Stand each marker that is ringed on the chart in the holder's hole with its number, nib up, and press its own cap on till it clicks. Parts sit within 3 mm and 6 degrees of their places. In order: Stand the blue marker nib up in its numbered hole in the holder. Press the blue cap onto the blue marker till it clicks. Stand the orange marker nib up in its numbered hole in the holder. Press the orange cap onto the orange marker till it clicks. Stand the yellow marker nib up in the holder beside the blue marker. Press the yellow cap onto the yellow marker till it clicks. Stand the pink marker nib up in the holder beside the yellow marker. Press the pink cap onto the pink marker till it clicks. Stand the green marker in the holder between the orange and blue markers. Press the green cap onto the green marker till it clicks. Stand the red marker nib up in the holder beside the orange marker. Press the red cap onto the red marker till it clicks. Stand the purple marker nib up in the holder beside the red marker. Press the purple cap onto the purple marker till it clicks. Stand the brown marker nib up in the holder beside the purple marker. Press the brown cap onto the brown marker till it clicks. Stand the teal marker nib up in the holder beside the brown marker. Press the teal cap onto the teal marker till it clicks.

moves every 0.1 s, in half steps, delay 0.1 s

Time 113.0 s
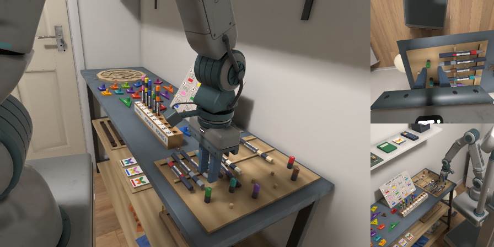C526 R517585353500600502451498587026e480453323

R501514497
R500506500
hold
hold
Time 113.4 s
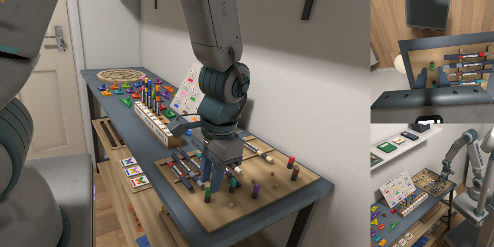C526 R518588352500600501450499587026e482454324

hold
hold
R500514500
R500526500498500501500
R500528500
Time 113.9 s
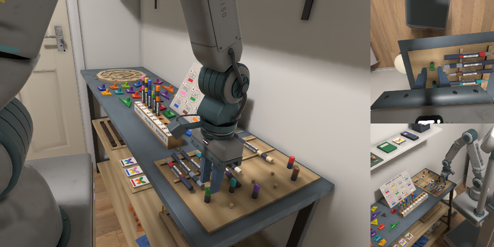C526 R518590352500600501450499587026e484455325

R500522500
R500516500
R500512500
hold
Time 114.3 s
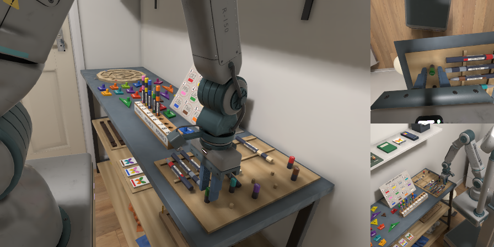C526 R518595352499600501450499587026e487457327

hold
R500500500500500500474
hold
hold
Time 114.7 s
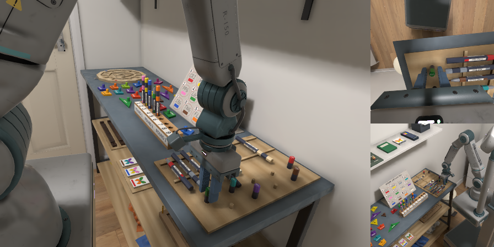C526 R518595352499600501450499587012e487457327

hold
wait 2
R500476500
R498454505
R485444531
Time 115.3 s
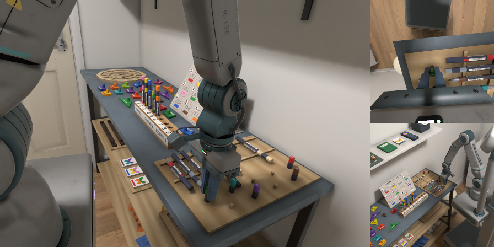C526 R518592353500600501451499587013e483455325

R473446562
R464452585
R460460592
R458466593
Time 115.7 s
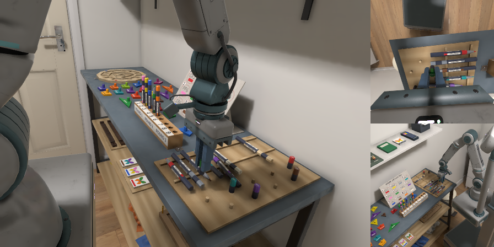C526 R512581367500600500450500587013e474452328

R460466592
R460464592
R460466592
R461466594
